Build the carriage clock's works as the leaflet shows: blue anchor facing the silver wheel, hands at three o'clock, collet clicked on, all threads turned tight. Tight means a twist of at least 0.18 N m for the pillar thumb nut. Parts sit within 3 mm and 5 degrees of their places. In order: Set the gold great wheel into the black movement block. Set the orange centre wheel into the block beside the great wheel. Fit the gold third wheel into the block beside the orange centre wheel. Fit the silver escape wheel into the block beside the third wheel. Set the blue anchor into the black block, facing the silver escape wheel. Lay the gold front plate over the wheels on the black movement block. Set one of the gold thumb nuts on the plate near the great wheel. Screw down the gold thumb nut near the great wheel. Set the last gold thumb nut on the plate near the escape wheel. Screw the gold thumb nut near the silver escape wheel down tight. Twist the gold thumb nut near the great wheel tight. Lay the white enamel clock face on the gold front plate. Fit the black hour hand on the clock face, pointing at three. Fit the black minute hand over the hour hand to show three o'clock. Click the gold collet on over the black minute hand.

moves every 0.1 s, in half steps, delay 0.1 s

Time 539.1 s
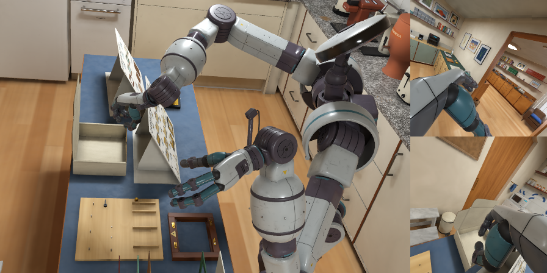C535 R464772631486599502424487563006t524540634i527577635m509554593e542696714 L514695482410543508515511598119t521514652i530370654m506370654e599783479

R472540407504474492500e475526427
R477562423503478493500e479540436
R484590450500486497500e483554456
R491604477500494500500e489560474
R496614495498498501500e492564486
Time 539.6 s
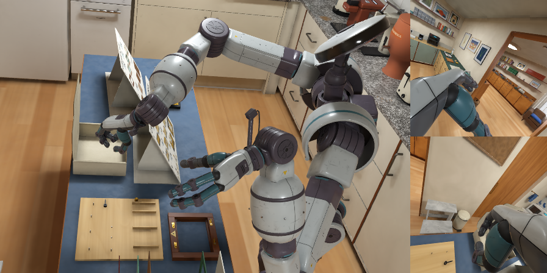C535 R458787608493600504412492546006t524540634i527577635m509554593e535707694 L514695482410543509515511598119t521514652i530370654m506370654e599783479

R498614501e495564489
R498612504e496564491
R501616502e496568488
R501612502e498568484
R500602500e500562483
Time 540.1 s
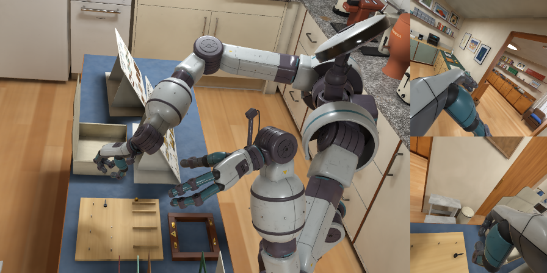C535 R458814608493600503411492545006t524540634i527577635m509554593e534721691 L514696482410543509515511598119t521514652i530370654m506370654e599783479

R500584503e501550484
R501562502
R500528500
hold
hold
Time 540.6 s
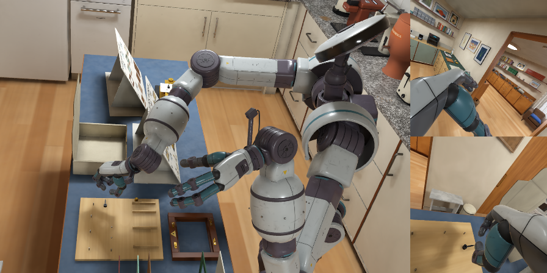C535 R458832608493600503411492545006t524540634i527577635m509554593e535732688 L514695482410543509515511598119t521514652i530370654m506370654e599783479

hold
hold
Re496476488
Re494452475
R499498498e494442467
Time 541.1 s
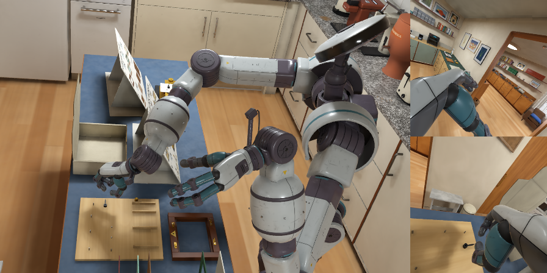C535 R458833608492600503411492545006t524540634i527577635m509554593e534731687 L514695482410543509515511598119t521514652i530370654m506370654e599783479

Re494444465
Re497448465
hold
hold
hold
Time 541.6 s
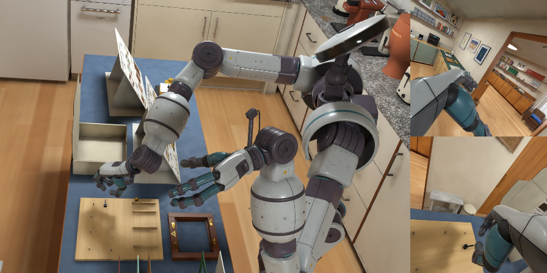C535 R458832608492600503411492545006t524540634i527577635m509554593e534718680 L514695482410543509515511598119t521514652i530370654m506370654e599783479

hold
hold
R493522487e499538496
R488544477502500499500e501578492
R489556478e504592495
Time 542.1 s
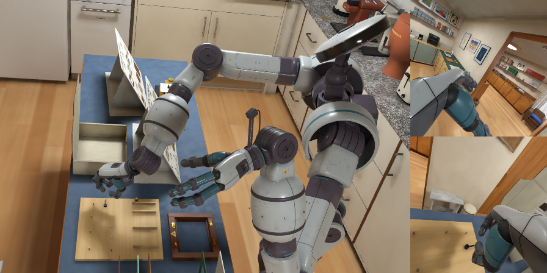C535 R457835606493600503411492545006t524540634i527577635m509554593e534720679 L514695482410543509515511598119t521514652i530370654m506370654e599783479

R491546487e507576500
R496540495e508558501
R500534500e507544503
R501518502e505524504
Re502510503
